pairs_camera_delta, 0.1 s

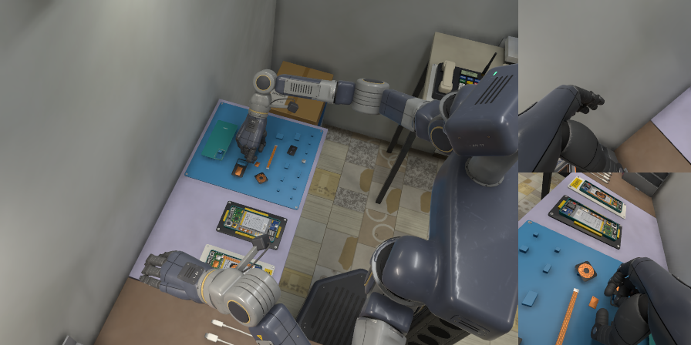R -5 -51 1437, 8 60 80, -47 73 -50, 9, tips 17 30 106, 18 65 108, 6 44 74, -10 40 66, -21 39 59. L -152 206 900, -26 42 87, 84 55 -1, 96, tips 15 12 123, 21 -106 124, 4 -106 125, -12 -107 122, -28 -104 102. Base. Camera 2029, 4 -55 -84

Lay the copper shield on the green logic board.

R: position x=-1 y=+17 z=+10 rotation rx=+0.0 ry=+0.1 rz=+0.0 grip=+1 thumb thumb_x=+0 thumb_y=+0 thumb_z=+0 index index_x=+0 index_y=+0 index_z=+0 middle middle_x=+0 middle_y=+0 middle_z=+1 ring ring_x=+0 ring_y=+0 ring_z=+0 little little_x=+0 little_y=+0 little_z=+0 | L: position x=+0 y=+0 z=+0 | base forward=+0 left=+0 turn_left=+0.0
